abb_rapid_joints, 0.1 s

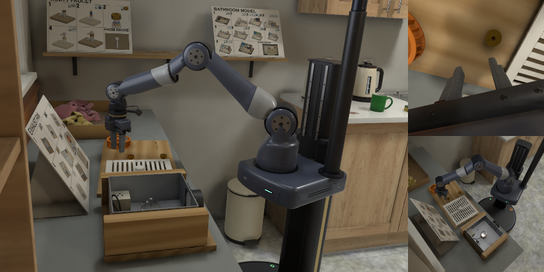R joints 47 61 50 0 68 -56, 477 -444 59, 0 -1 -100, -16 99 -1, 44. Torso joints 501. Base. Camera 1081 910 593, -57 -76 -31, -81 59 6
MoveAbsJ [46.8,61.5,50.5,-0.1,67.7,-55.7], vmax, fine, tool0;
g_MoveTo 44.4;
Set_torso [501.1];
Set_base [0.0,0.0,0.0];

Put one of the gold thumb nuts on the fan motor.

MoveAbsJ [47.0,56.4,60.9,-0.1,62.5,-55.4], vmax, fine, tool0;
Set_base [-0.3,-0.1,0.0];
